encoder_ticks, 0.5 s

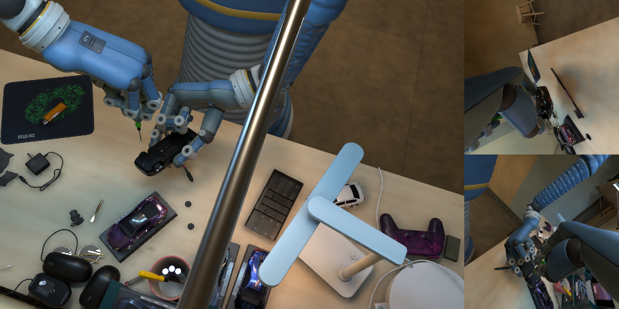R joints 100 42 69 102 129 40 115, 605 -70 244, 13 14 -98, -18 98 12, 0, tips 27 63 197, 42 85 199, 11 89 199, -19 69 90. L joints 107 -4 10 117 -43 67 -97, 606 1 94, 88 -26 -40, 35 92 17, 32, tips 27 -37 198, 27 -117 199, 11 -72 101, -19 -69 90. Torso joints 325. Camera 1005 231 993, -44 -8 -90, -31 95 6
3180,2525,2838,3210,3512,2505,3361,0,27,63,197,42,85,199,11,89,199,-19,69,90,3263,1998,2157,3377,1553,2806,940,32,27,-37,198,27,-117,199,11,-72,101,-19,-69,90,325

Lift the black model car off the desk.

3180,2526,2838,3210,3511,2504,3361,0,28,73,194,41,81,197,10,84,197,-19,69,90,3271,1995,2166,3382,1557,2800,940,16,28,-64,191,30,-89,193,11,-71,102,-19,-68,90,326
